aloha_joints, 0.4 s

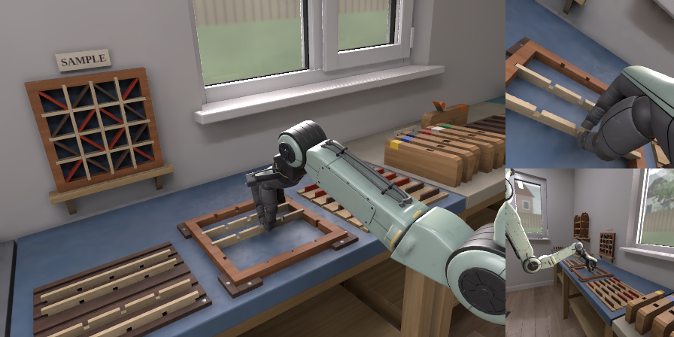R joints 30 12 101 -10 -74 18, 589 -307 25, 8 -2 -100, 67 -74 7, 0, tips 19 44 148, 22 66 150, 8 54 76, -14 51 67. Torso joints 622. Base. Camera 319 378 449, 36 -86 -37, -93 -36 -9
[0.517, 0.218, 1.762, -0.181, -1.284, 0.318, 0.00, 0.019, 0.044, 0.148, 0.022, 0.066, 0.150, 0.008, 0.054, 0.076, -0.014, 0.051, 0.067, 0.622, 0.000, 0.000, 0.000]

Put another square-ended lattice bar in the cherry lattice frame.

[0.518, 0.214, 1.754, -0.181, -1.272, 0.319, 0.00, 0.021, 0.051, 0.146, 0.023, 0.059, 0.148, 0.008, 0.053, 0.077, -0.014, 0.051, 0.068, 0.622, 0.000, 0.000, 0.000]
